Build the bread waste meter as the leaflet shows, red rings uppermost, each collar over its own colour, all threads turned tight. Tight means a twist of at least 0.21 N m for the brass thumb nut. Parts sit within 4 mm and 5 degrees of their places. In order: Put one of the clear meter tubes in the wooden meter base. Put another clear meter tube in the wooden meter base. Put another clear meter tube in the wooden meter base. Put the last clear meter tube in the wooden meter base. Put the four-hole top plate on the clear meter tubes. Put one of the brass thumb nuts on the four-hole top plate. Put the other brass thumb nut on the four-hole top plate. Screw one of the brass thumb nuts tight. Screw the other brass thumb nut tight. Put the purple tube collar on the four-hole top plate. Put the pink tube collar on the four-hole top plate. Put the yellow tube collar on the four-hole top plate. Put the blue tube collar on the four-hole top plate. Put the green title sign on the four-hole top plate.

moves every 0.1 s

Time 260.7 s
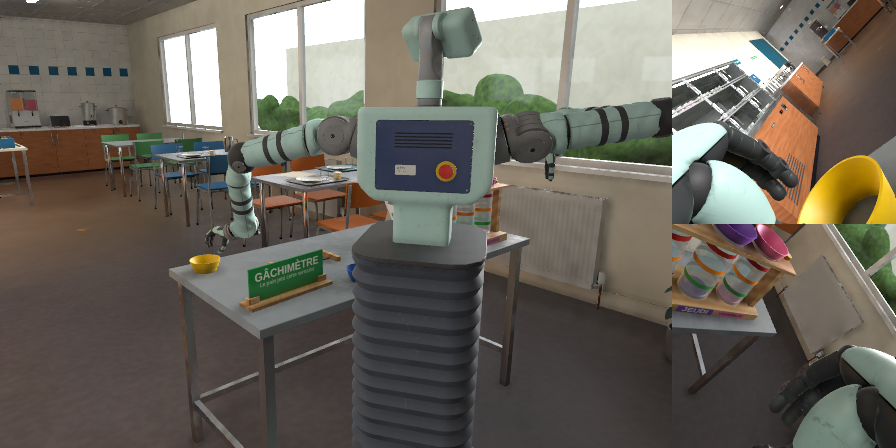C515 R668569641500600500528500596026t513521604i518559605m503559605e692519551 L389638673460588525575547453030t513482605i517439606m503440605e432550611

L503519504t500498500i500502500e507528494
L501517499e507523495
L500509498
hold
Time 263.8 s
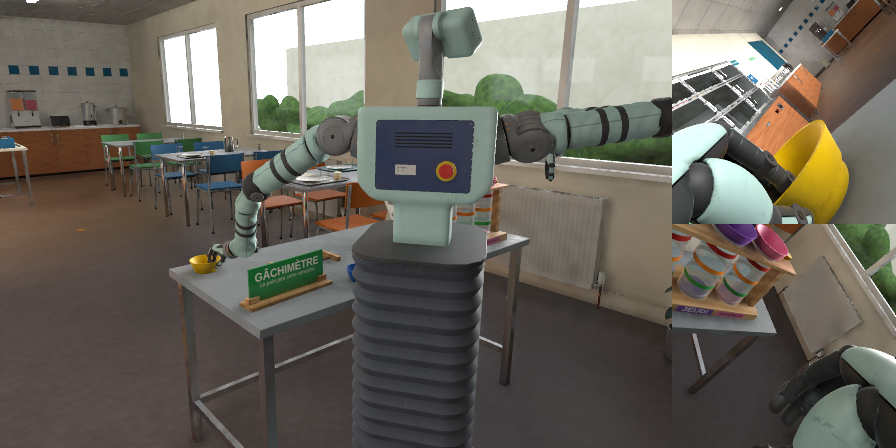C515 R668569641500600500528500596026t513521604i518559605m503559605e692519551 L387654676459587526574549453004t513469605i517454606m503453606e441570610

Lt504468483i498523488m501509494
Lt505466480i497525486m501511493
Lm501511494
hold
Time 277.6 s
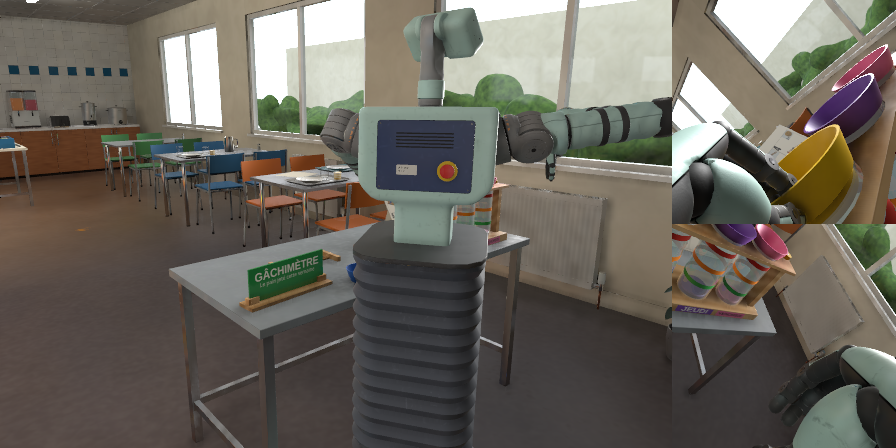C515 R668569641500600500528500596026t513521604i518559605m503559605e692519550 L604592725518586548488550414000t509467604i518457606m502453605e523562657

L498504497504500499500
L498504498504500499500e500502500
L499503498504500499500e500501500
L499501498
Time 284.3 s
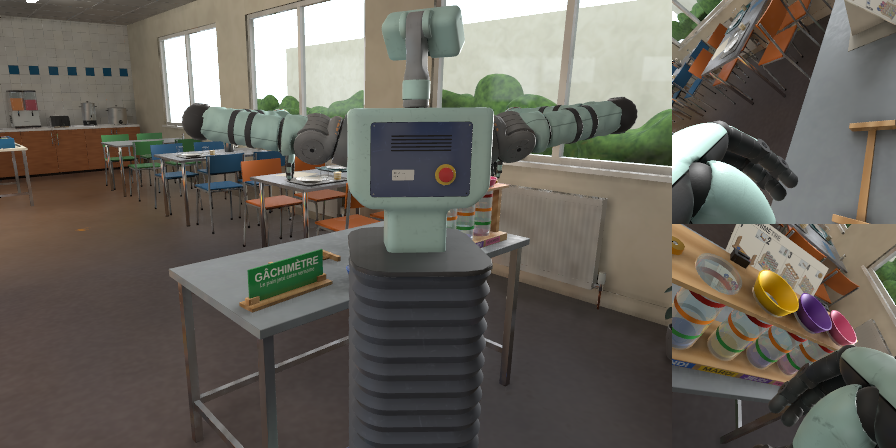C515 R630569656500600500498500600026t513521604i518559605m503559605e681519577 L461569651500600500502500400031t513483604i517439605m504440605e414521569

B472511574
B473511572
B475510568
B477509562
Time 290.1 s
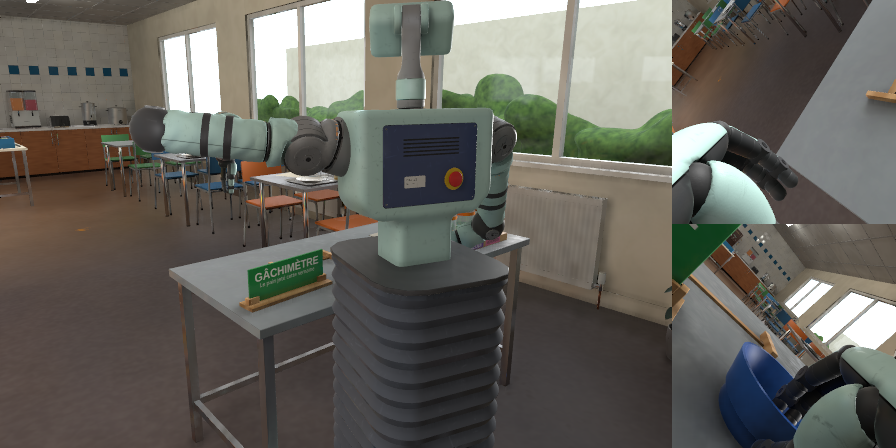C515 R525654646481588544465452580017t513525604i518554605m503554605e609596597 L425569591500600500538500408031t513483604i517439605m504440605e411521498

Rt500503500i500496500m500495500
Rt500503500i500496500m500495500
Rt500503500i500496500m500495500
Rt500503500i500495500m500495500
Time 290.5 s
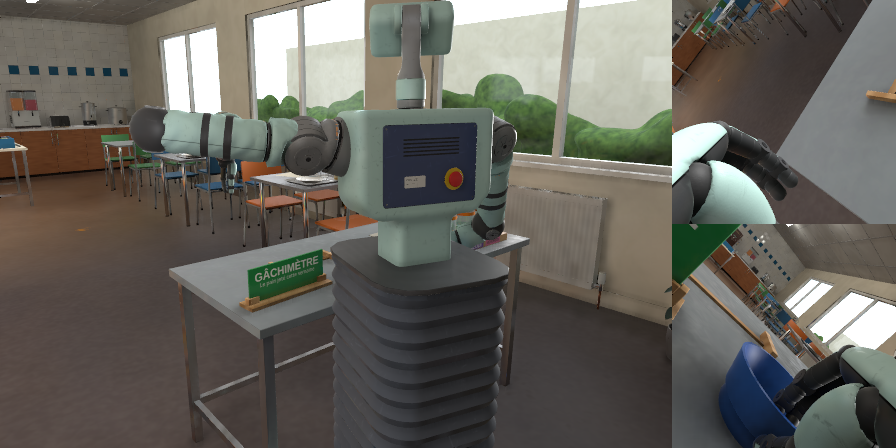C515 R525654646481588544465452580008t513528604i518549605m503549605e609596597 L425569591500600500538500408031t513483604i517439605m504440605e411521498

Rt500504500i500495500m500495500
Ri500495500m500501500
Rt499500500m500499500
Rt501512495i499492496m500495497
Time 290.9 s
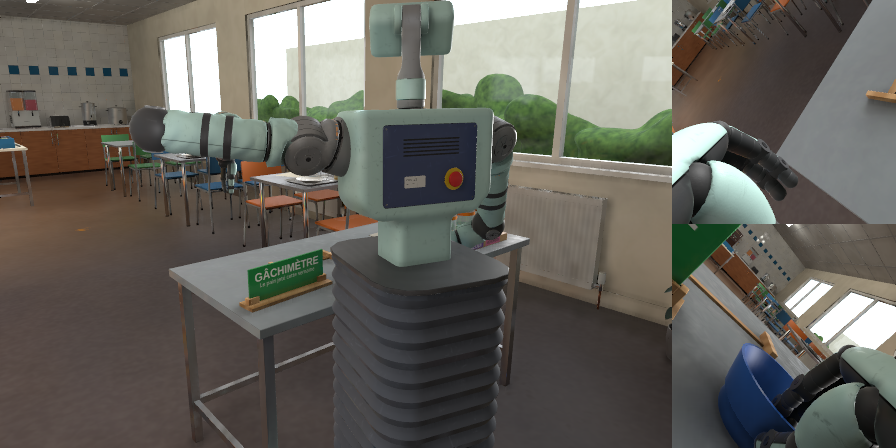C515 R525654646481588544465452580004t513530605i518546606m503547606e609596597 L425569591500600500538500408031t513483604i517439605m504440605e411521498

Rt503524488i498484491m501490495
Rt505532482i498480488m501488494
Rt504530483
hold
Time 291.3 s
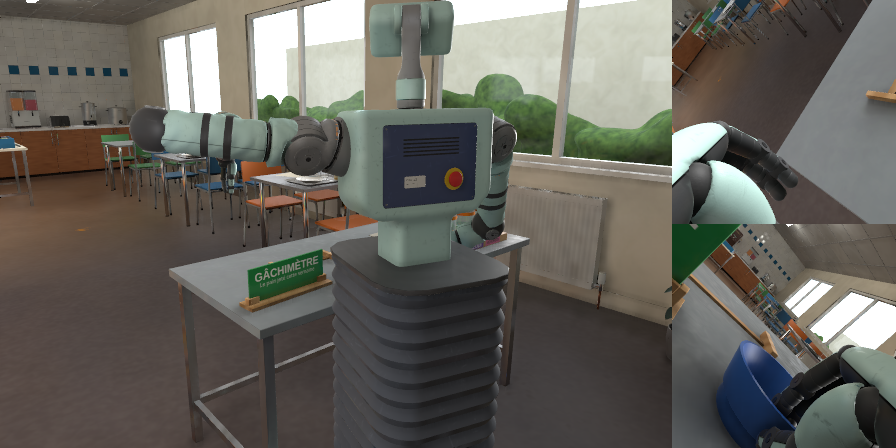C515 R525654646481588544465452580000t513533603i518544605m505546605e609596597 L425569591500600500538500408031t513483604i517439605m504440605e411521498

hold
Rt505529484
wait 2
R501481500e506495506
R501462500e513492508
R500453499e514491507
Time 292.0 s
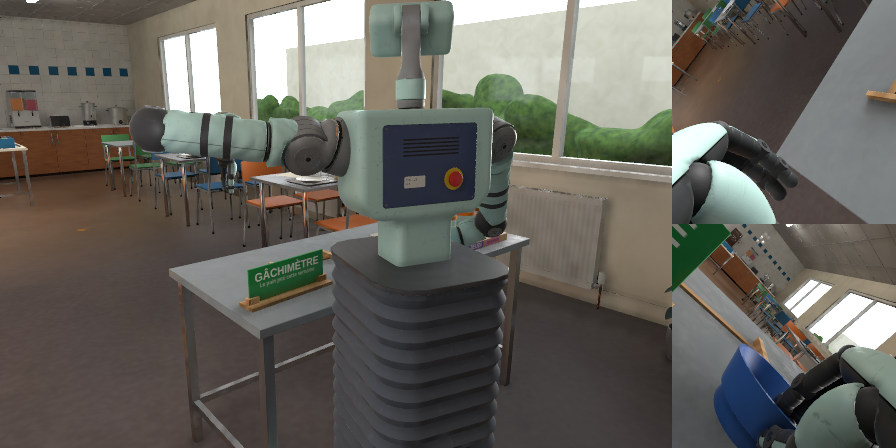C515 R525648647481588544466452581000t513533603i518544605m505546605e612594599 L425569591500600500538500408031t513483604i517439605m504440605e411521498

R500448500e512491508
R501447500e510491508
R501448500e507492508
R500447500e503493509
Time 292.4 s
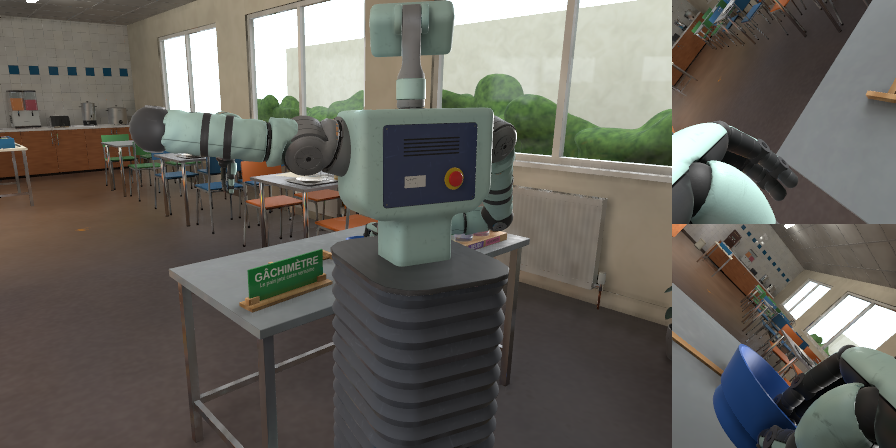C515 R525626646481588544465452581000t513533603i518544605m505546605e617590602 L425569591500600500538500408031t513483604i517439605m504440605e411521498

R501447500e500494509
R501447500m500488493e497494509
R501447501e494494510
R505448504e494493511
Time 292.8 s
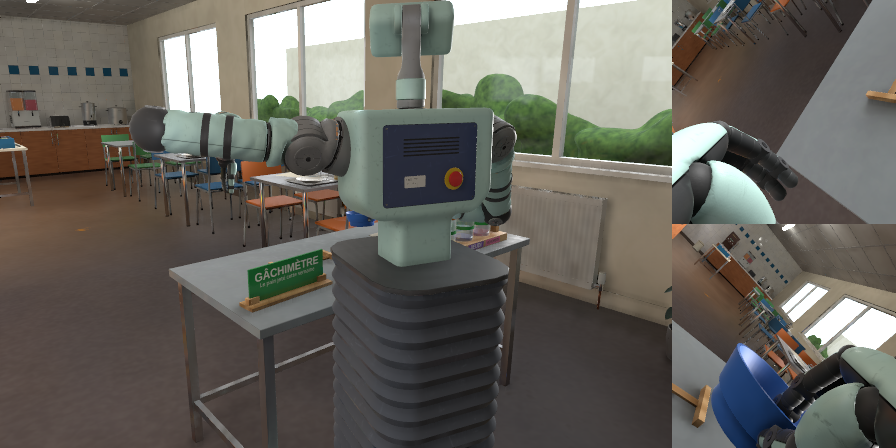C515 R525600647481588544465452581000t513533603i518544605m508545605e616587606 L425569591500600500538500408031t513483604i517439605m504440605e411521498

R510450508500502500500m496487492e496492512
R518457516500503500500e503488512
R526465523500504500500e513484511
R533477529500505500500e522482508
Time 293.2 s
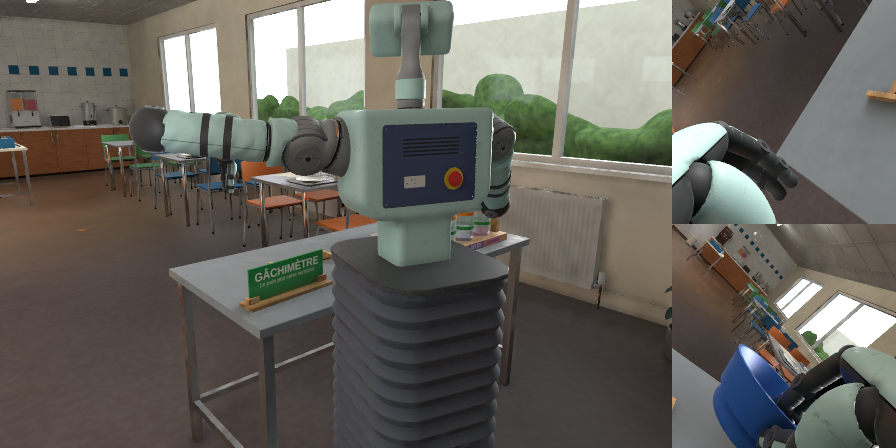C515 R533582654482588544468453582000t513533603i518544605m506545605e618582611 L425569591500600500538500408031t513483604i517439605m504440605e411521498

R537487533500505500500t506529484e528480504
R539494534500505500500e530480500
R539497534500506499500e528481498
R538498534500506499500e525481498
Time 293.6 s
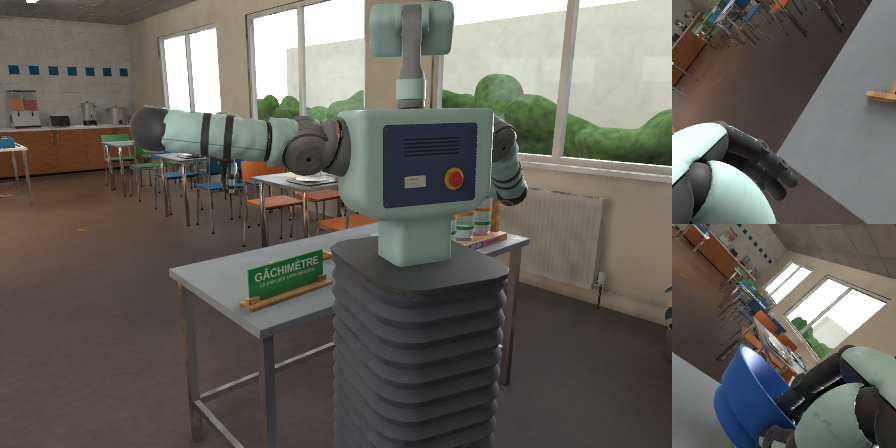C515 R547579668486588544474453584000t513533603i518544605m506545605e630573612 L425569591500600500538500408031t513483604i517439605m504440605e411521498

R538498534500506500500e522482497
R538499534500506500500e519483497
R538498533500505499500
R539498533500505500500
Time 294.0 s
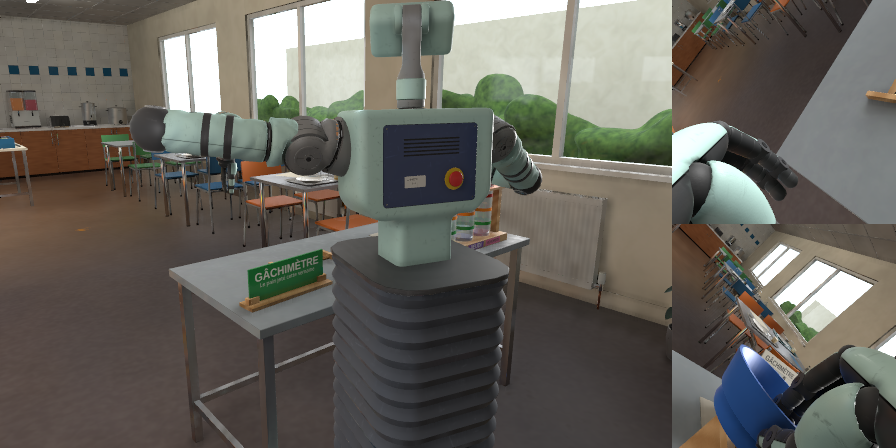C515 R566579686491589545481454587000t513532603i518544605m506545605e639565611 L425569591500600500538500408031t513483604i517439605m504440605e411521498

R538498534500506500500
R538498534500506499500
R536499532500505500500
R525509522501504500500t507529483
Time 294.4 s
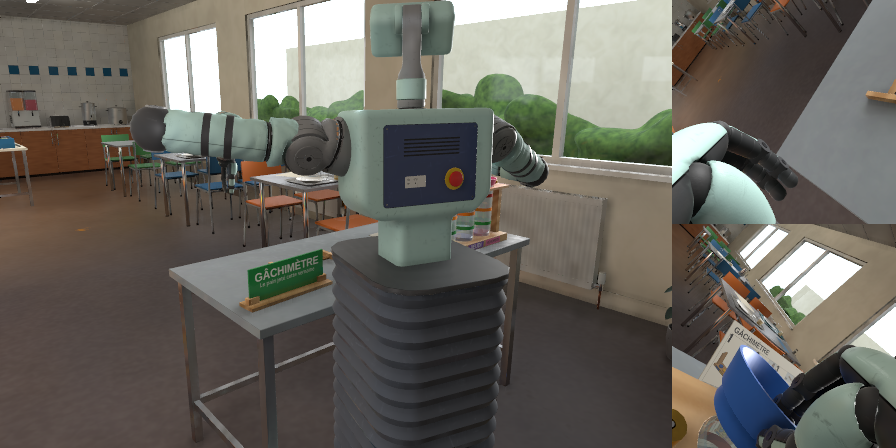C515 R582579701494590544488455589000t513532603i518544605m506545605e643559612 L425569591500600500538500408031t513483604i517439605m504440605e411521498

R514517511
R506512504
hold
hold
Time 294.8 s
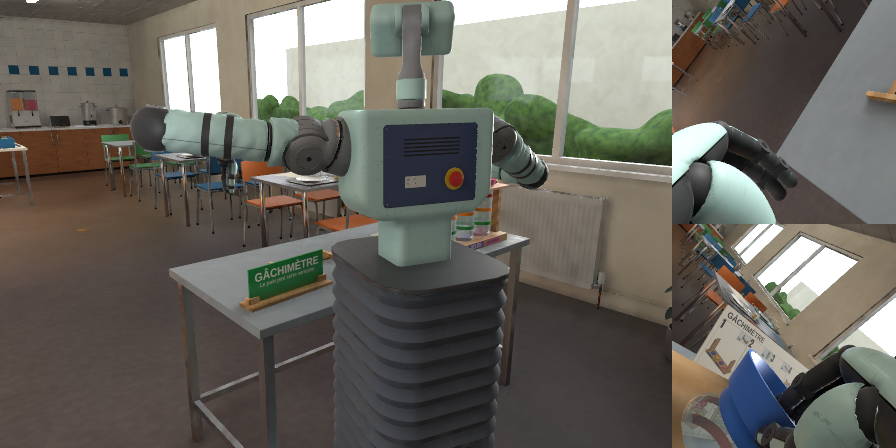C515 R586584705496589545490455589000t515533603i518546605m506545605e642561611 L425569591500600500538500408031t513483604i517439605m504440605e411521498

Rt504528485
hold
hold
R500498498
R499498498
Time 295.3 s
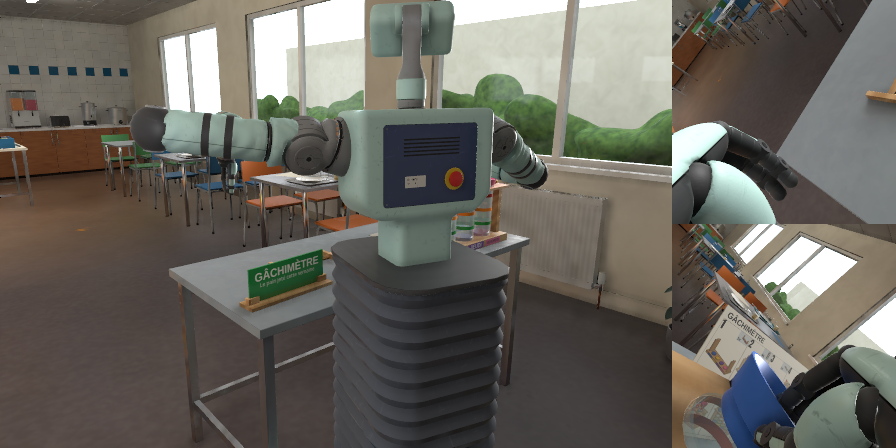C515 R586584705496589545490455588000t516533603i518546605m506544604e642561611 L425569591500600500538500408031t513483604i517439605m504440605e411521498

hold
hold
hold
R499499498500500499500
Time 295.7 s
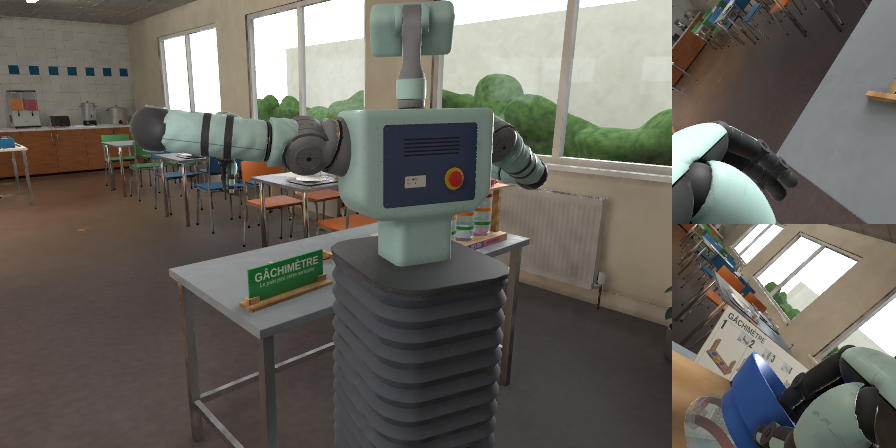C515 R585584705496589545490455589000t516533603i518546605m506544604e642561611 L425569591500600500538500408031t513483604i517439605m504440605e411521498

R497500498501500497500t502528484i498478488
R495500499502500495500e496501503
R495500499502500495500e495501504
R495501498502500495500e495503503
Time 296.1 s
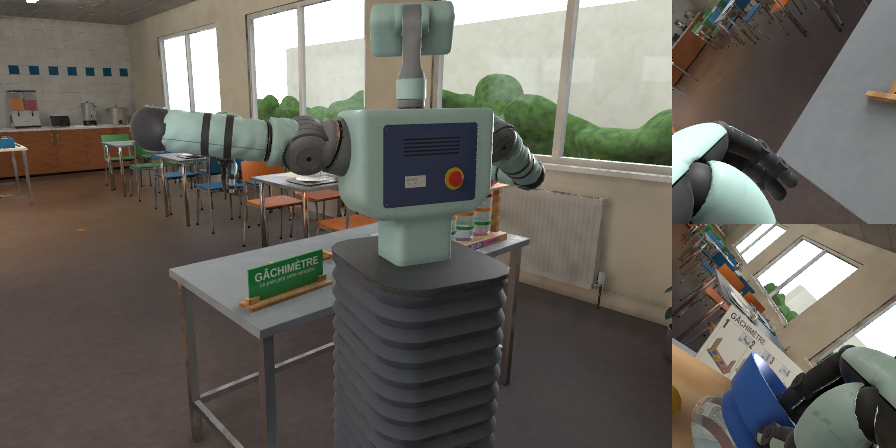C515 R584585704501588547487454588000t515533603i518546605m506544604e640562612 L425569591500600500538500408031t513483604i517439605m504440605e411521498

R496502498502500496500
R498503499
R500503499
R501504499
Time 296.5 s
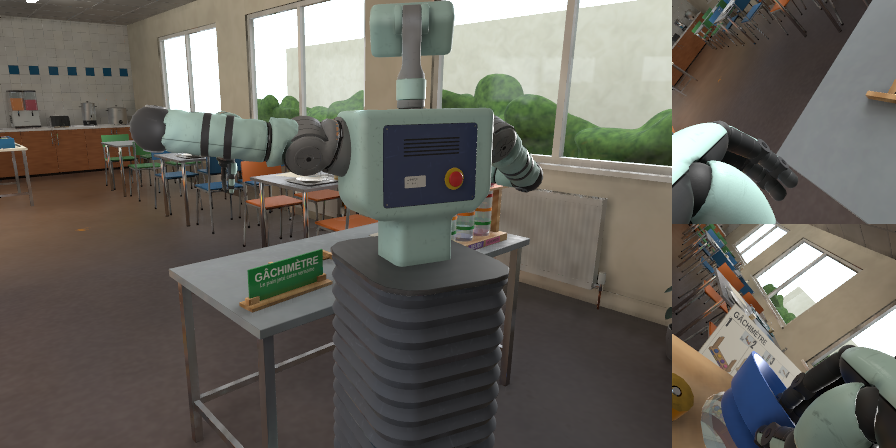C515 R583587704504587548485453587000t515533603i518546605m506544604e639563612 L425569591500600500538500408031t513483604i517439605m504440605e411521498

R500504499
R500504499
R500504500501500500500
R500503501502500500500
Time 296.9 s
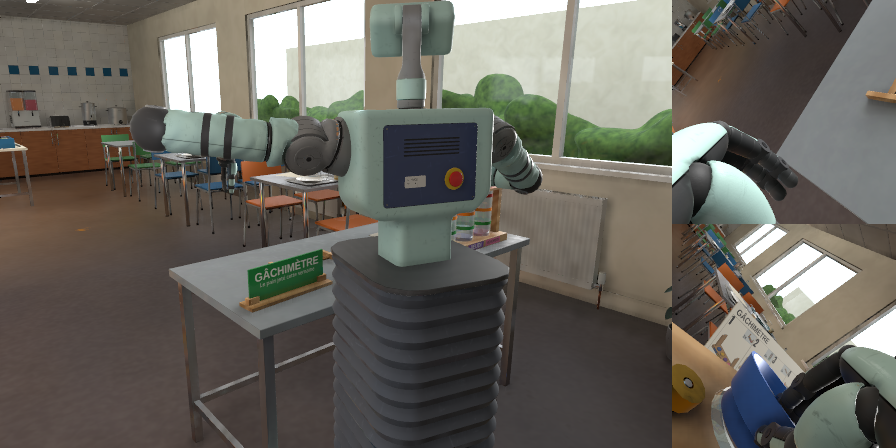C515 R582590705504587549485452586000t515533603i518546605m506544604e639565612 L425569591500600500538500408031t513483604i517439605m504440605e411521498

R501503500503500500500
R501503499503500500500t502527485
R501504498504500501500
R500504497505500501500
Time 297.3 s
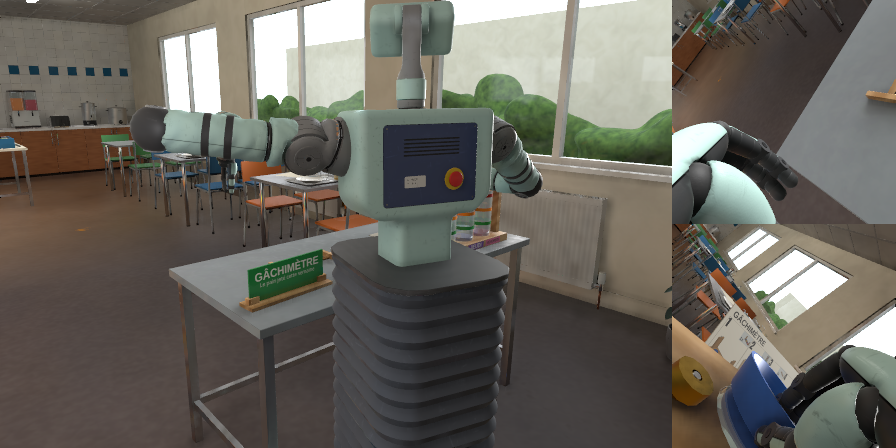C515 R583592705504585553486448584000t515533603i518546605m506544604e638567610 L425569591500600500538500408031t513483604i517439605m504440605e411521498

R500504497504500500500
R501504497504500500500
R501504497505500500500
R500503497504500500500
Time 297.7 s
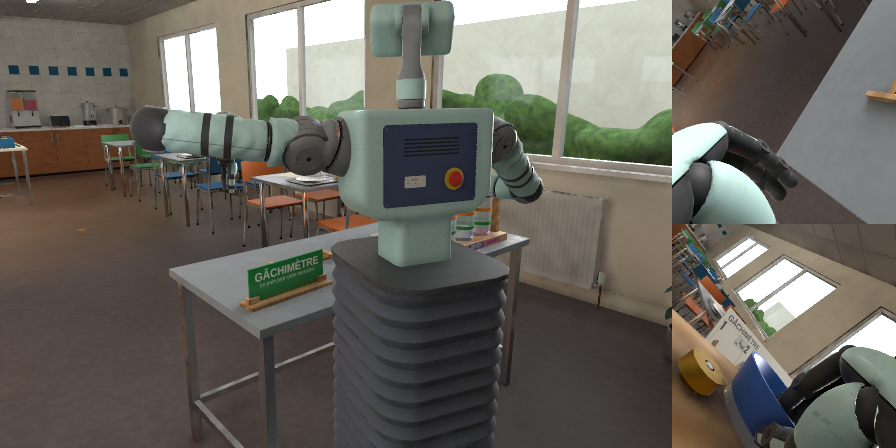C515 R583594704503581559486442580000t515533603i518546605m506544604e638571608 L425569591500600500538500408031t513483604i517439605m504440605e411521498

R500501498
hold
hold
Rt500517493i499486494m498492496 L507508505501498499500
Rt500503499i500498499m500499499 L514518511501496499500t500491498i500505499m500503499
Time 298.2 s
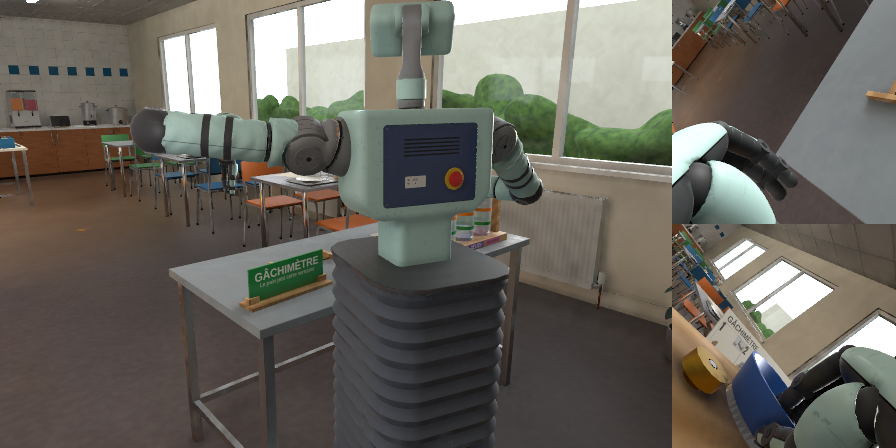C515 R583594704503580560486441580000t515533603i518546605m505544605e638572607 L426571592501600501540500408031t513483604i517439605m504440605e411524499

R500499498t500499500i499501500m501501500 L518524515501494499500t500498500i500501500m500502500
R501499497t500499500i499501500m501501500 L520527517501494498500t501492498i500505499m500503499
R501498496t500498500i499501500m501501500 L521527518502494498500t502483495i500511497m500506498
R501495495t500497500i500501499m500502499 L521527518502494498500t500498500i500501500m500501500
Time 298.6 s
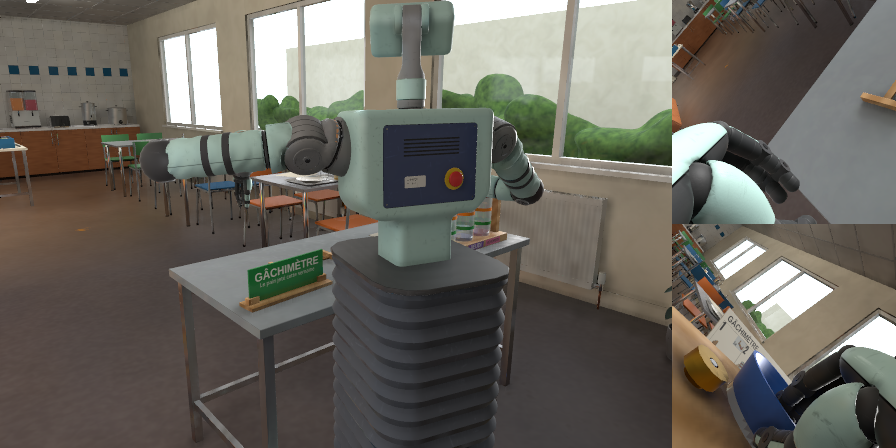C515 R583594703503580559486442580004t515531603i518550606m506547605e638572607 L434583600504600502548500412016t514473602i517446604m504443604e410540511

R500481491498499500500t499492500i500506499m500508499 L521527517502494498500t499507502i500496501m500498501
R500468485495498500500t498487501i500513499m499513499e514478504 L521527516502493498500
R499470475490496500500m498513500e519471502 L521527516502493498500m500498501
R499477466485494499500i500507500m498508501e521468499 L520527517502494498500
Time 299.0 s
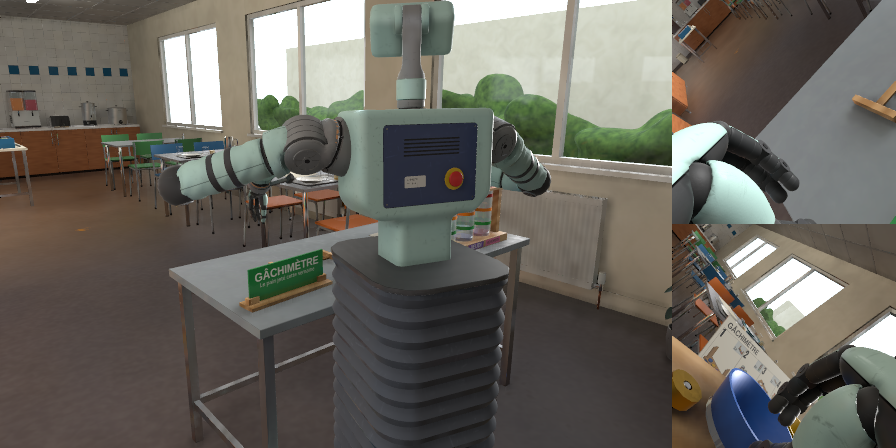C515 R583585697502585553483448584027t514520604i518560605m505559604e644564607 L444596608507600505557500418025t513479604i517442605m504442605e414555523

R499481462483493499500t499497500i500501500m498503501e520466498 L520527517501494498500
R498482461483493499500e518464498 L520528517501494499500
R498481461483493499500 L520528518502494499500
R498481461483493499500 L520528517502494498500
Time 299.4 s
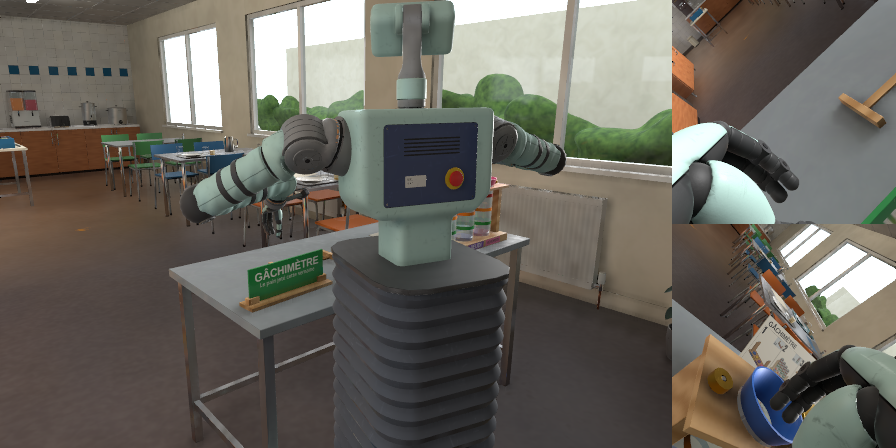C515 R582577679499595531473470591032t513518604i518562605m504562605e653549606 L453609617508599507564500423026t513480604i517442605m504441605e422568533

R498482461482494499500 L519527516502494498500
R498482461482494499500 L516527514502495498500
R498483465484494500500 L510525508501497499500
R498485471487495500500 L504521502501498500500
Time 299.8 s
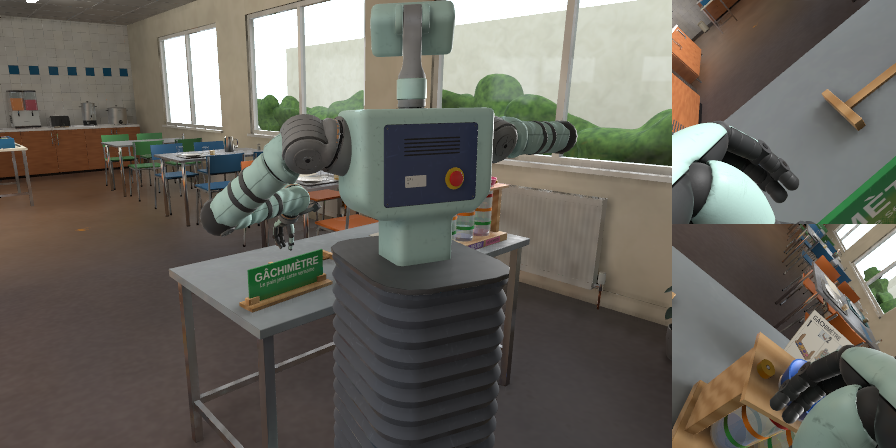C515 R582571662499600507464494593032t513518604i518561605m503562605e657533603 L460621624510599509570500428026t513480604i517442605m504441605e430577539

R499491483492497500500 L500512499
R499495494
hold
R500499499
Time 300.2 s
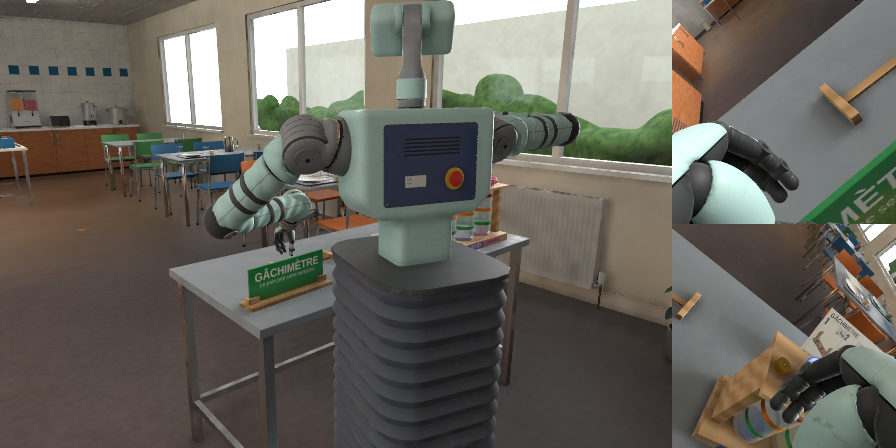C515 R581569658500600500461500592032t513518604i518561605m503562605e657529603 L460625624510599510570500429026t513480604i517442605m504441605e431578539

hold
hold
hold
hold
L499499500
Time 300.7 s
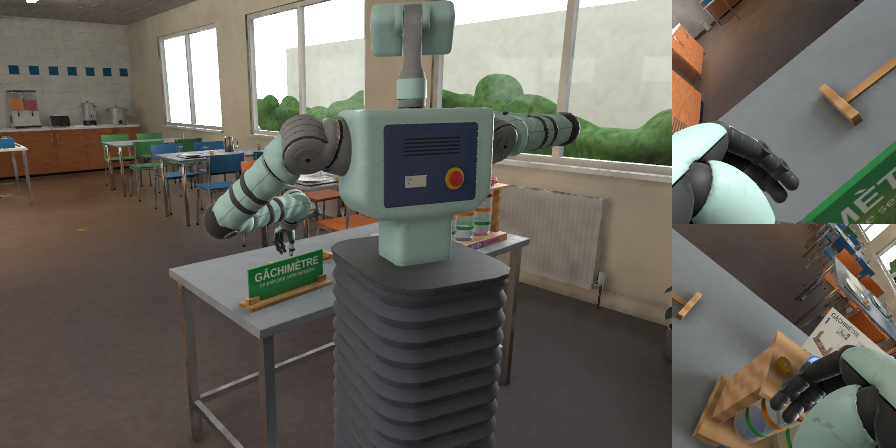C515 R582569658500600500461500592032t513518604i518561605m503562605e657529603 L460625624510599510570500429026t513480604i517442605m504441605e431578539

hold
hold
hold
L500507498
L500517499
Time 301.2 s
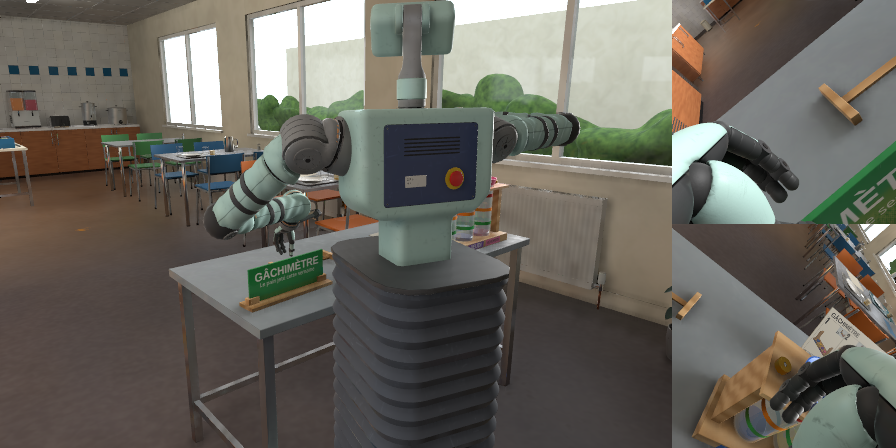C515 R582569658499600500461500592032t513518604i518561605m503562605e657529603 L460625624510599510570500429026t513480604i517442605m504441605e432579539

L500520499501501499500
L499518499e501502500
L499510499
hold
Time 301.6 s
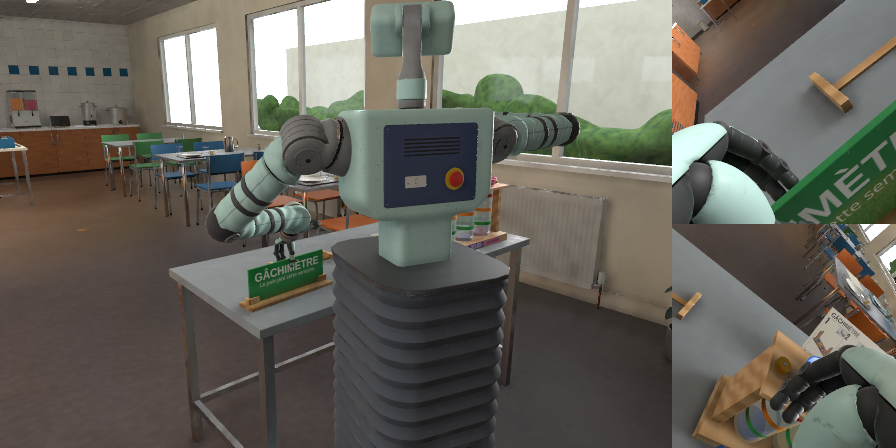C515 R582569658499600500461500592032t513518604i518561605m503562605e657529603 L460634624511599511570500428026t513480604i517442605m504441605e433580538

hold
hold
Lt500498500i500501500m500503500
Lt500495500i500503500m500505500
Lm500505500
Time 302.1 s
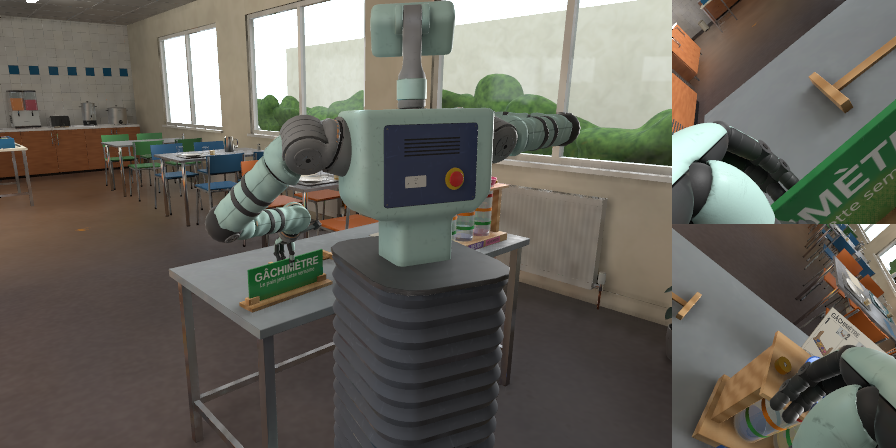C515 R582569658499600500461500592032t513518604i518561605m503562605e657529603 L460634624511599511570500428024t513479604i517442605m504443605e433580538

Lt500496500i500503500m500505500
Lt500497500i500503500m500505500
Lt500497500i500503500m500505500
Lt500497500i500503500m500505500
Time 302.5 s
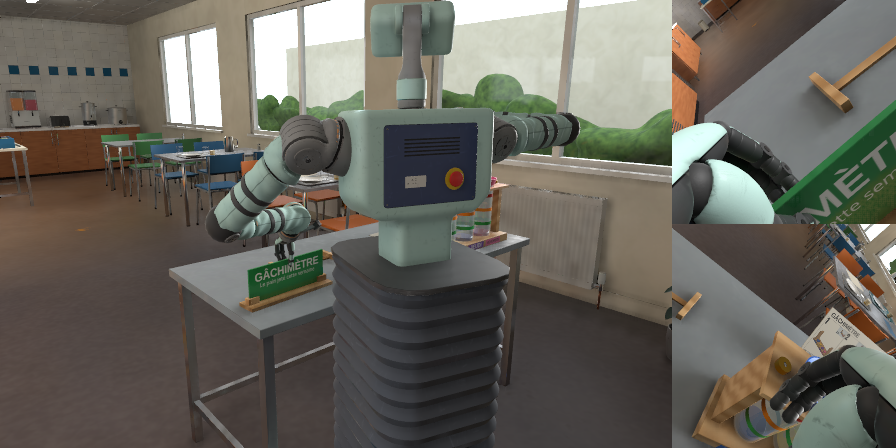C515 R582569658499600500461500592032t513518604i518561605m503562605e657529603 L460634624511599511570500428013t513473604i517447605m504450605e433580538

Lt500496500i500503500m500505500
Lt500496500i500503500m500505500
Lt500496500i500503500m500505499
Lt500501500i500504500m500501499
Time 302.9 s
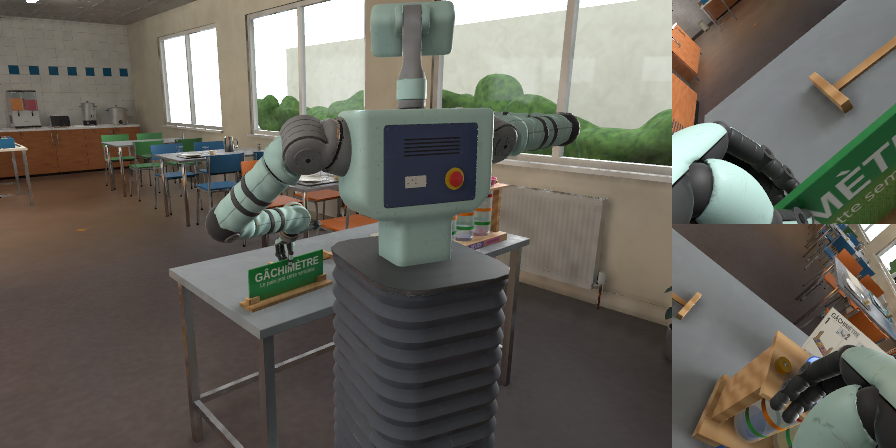C515 R582569658499600500461500592032t513518604i518561605m503562605e657529603 L460634624511599511570500428006t513471605i517450605m503455606e433580538

hold
Li500504501
Li500504500
Li500505500
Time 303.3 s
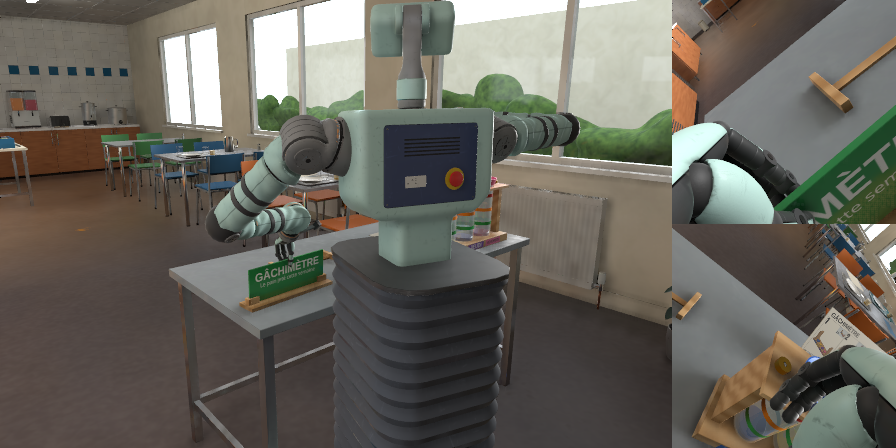C515 R582569658499600500461500592032t513518604i518561605m503562605e657529603 L460634624511599511570500428005t513472605i517454606m503454605e433580538

Lt500495499i500503499m500501500
Lt501489497i500505497m500503499
Lt501485495i500507496m500504498
hold
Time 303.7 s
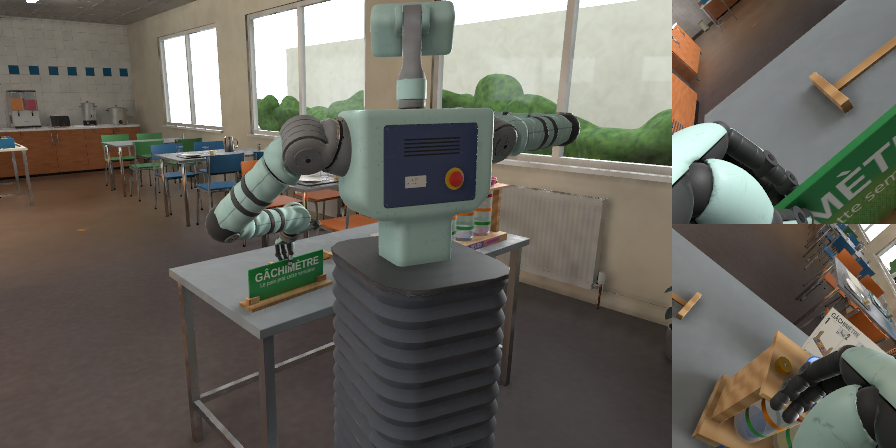C515 R582569658499600500461500592032t513518604i518561605m503562605e657529603 L460634624511599511570500428003t513470604i518456605m503455605e433580538

Li499508497m500505498
hold
hold
L500479499
L500459499
